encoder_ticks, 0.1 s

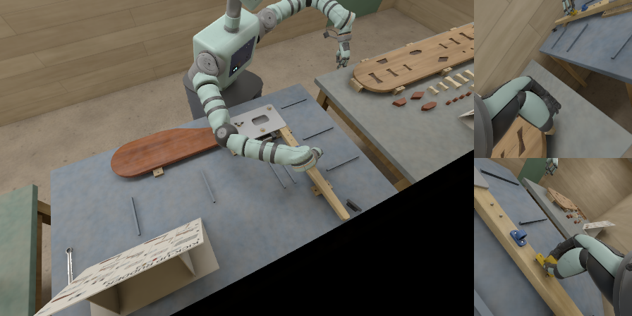R joints 69 50 -32 59 131 -95 -30, 635 -238 62, 1 14 -99, 29 95 14, 8, tips 15 35 103, 18 48 103, 3 64 105. L joints 57 94 -40 112 117 -63 13, 503 310 113, 0 0 -100, -78 63 0, 0, tips 17 -37 68, 14 -40 105, 5 -36 62. Torso joints 191. Base. Camera 680 -772 845, -32 41 -85, 81 59 -3
2836,2614,1686,2717,3536,962,1708,8,15,35,103,18,48,103,3,64,105,2698,3112,1593,3322,3380,1337,2194,0,17,-37,68,14,-40,105,5,-36,62,191,0,0,2048

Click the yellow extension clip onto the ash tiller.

2774,2624,1748,2749,3563,1009,1643,0,15,50,96,17,41,101,4,57,103,2697,3112,1593,3322,3380,1337,2194,1,17,-37,68,14,-40,105,5,-36,63,191,0,0,2048
